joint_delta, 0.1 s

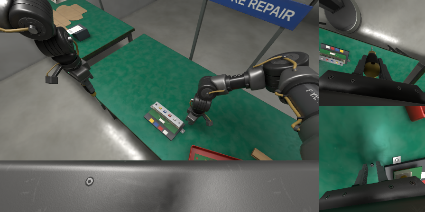R joints 74 23 -119 98 -56 -19 115, 432 -189 806, 0 0 -100, -74 67 0, 25. L joints 112 42 -120 117 -70 9 126, 471 300 1075, -1 0 -100, 60 80 0, 32. Torso joints 849. Base. Head 0 60. Camera 117 0 1528, 50 0 -87, 0 -100 0

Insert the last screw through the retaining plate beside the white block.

R495498500494504498496500 L500500500501500500501468 B500500500
